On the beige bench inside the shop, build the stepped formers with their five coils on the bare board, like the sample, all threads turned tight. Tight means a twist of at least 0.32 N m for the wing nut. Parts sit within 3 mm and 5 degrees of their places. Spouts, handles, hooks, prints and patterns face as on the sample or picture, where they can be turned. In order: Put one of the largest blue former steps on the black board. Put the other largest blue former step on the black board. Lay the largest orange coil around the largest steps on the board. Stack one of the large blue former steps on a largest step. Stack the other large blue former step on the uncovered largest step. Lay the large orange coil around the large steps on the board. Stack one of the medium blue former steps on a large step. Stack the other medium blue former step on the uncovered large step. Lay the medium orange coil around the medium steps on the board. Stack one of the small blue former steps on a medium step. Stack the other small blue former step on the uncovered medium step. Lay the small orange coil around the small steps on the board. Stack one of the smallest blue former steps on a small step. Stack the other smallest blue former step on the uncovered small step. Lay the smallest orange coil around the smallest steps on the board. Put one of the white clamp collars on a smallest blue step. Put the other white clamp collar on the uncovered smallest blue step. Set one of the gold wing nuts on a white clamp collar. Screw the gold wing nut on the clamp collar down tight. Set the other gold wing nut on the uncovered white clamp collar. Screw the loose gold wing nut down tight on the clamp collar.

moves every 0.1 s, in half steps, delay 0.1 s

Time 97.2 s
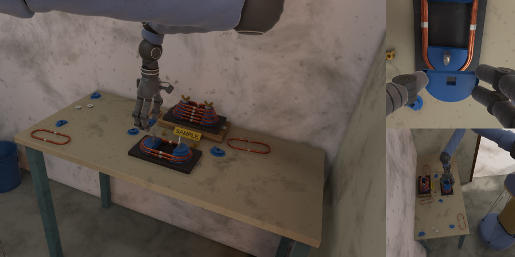C530 R473641497500600500463500407056t500460676i515540678m485538678e531521415

R512504501
R523512501
R518520500
R509526500e499502503
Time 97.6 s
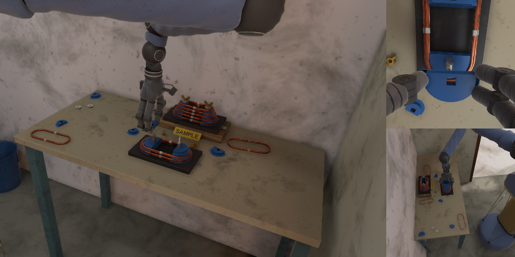C530 R476644498500600500463500407056t500460676i515540678m485538678e531521414

R502528499
R497526499
R498526496
R499526498
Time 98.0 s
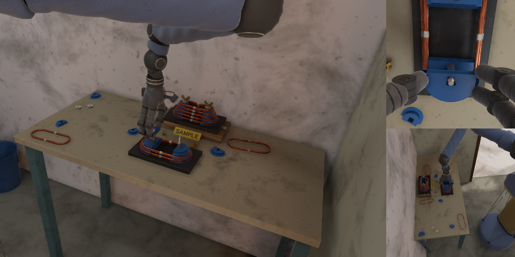C530 R477650498500600500463500407056t500460676i515540678m485538678e531522415

R499530498
R497532499
R497526499
R501518497
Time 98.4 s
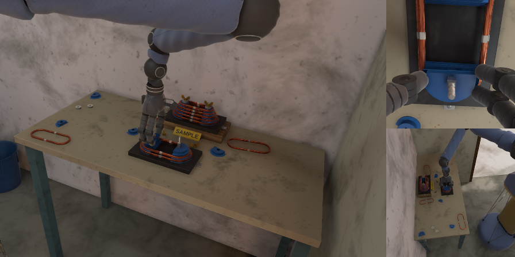C530 R477658498500600500463500407056t500460676i515540678m485539678e530524417

hold
hold
R498500496
hold
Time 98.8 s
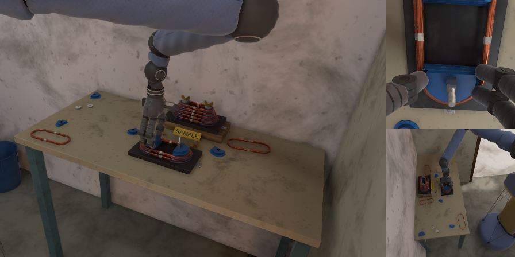C530 R477659498500600500463500407056t500460676i515540678m485539678e530525417

Rt500510498i500491498m500491498
R499498498t500504500i500497500m500497500
Rt500499500i500501500m500501500
R498496496t500498500i500502500m500502500
R498494496t500497500i500504500m500504500
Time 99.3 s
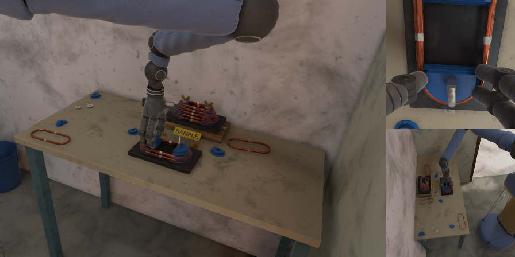C530 R477659498500600500463500407058t500459677i515540678m485539678e530525417

R497488499t500496500i500505500m500505500
R497480499t500496500i500503500m500505500
R497476499
R498476496
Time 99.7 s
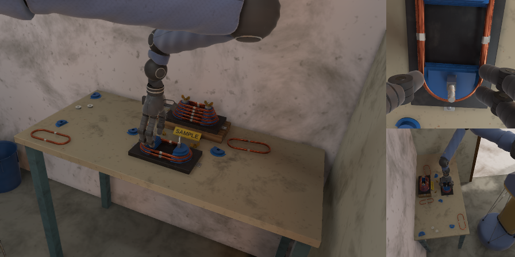C530 R477657498500600500463500407067t500455676i515545678m485544678e530524416

R498484496t500499500
hold
hold
Ri500501500
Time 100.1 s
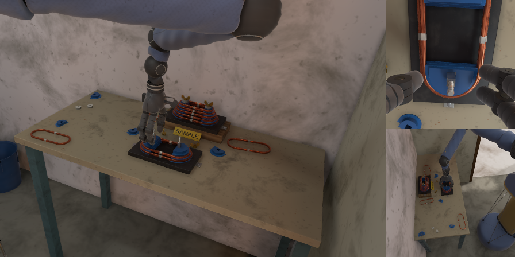C530 R477655498500600500463500407068t500454676i515545678m485545678e530524415

Rt500493502i500507502m500507502
Rt500482504i500518503m500518503
Rt500464502i500536502m500535502
Rt500463498i500536499m500536499
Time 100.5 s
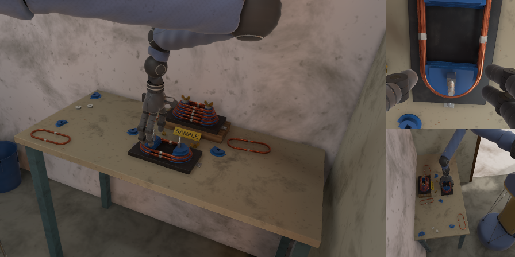C530 R477655498500600500463500407094t500441680i515557681m485557681e530524415

Rt500477497i500522497m500522497
Rt500489497i500512497m500513497
Rt500494498
Rm500504499
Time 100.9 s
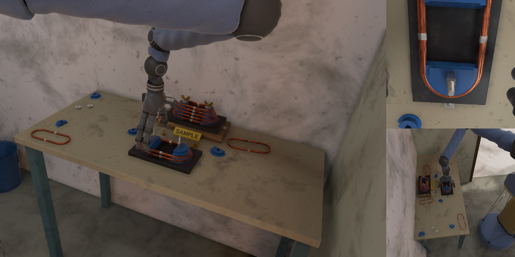C530 R477655498500600500463500407152t500410677i515588679m485589678e530524415

Rt500499500
R497494499t500505500i500496500m500496500
R497478499t500513500i500488500m500488500
R502458499t500512500i500488500m500488500
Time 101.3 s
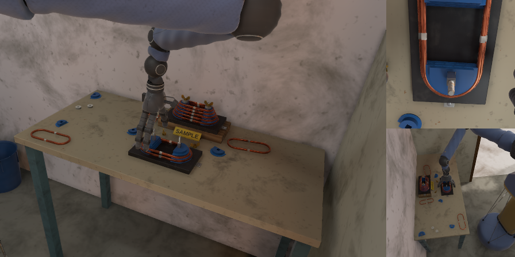C530 R477654498500600500463500407152t500411677i515587678m485588678e530524415

R512436501500498500500t500510500i500489500m500489500
R526422502500496500500t500507500i500489500m500489500
R553430506499494498500t500506500i500489500m500489500
R576452512499492498500t500506500i500489500m500489500
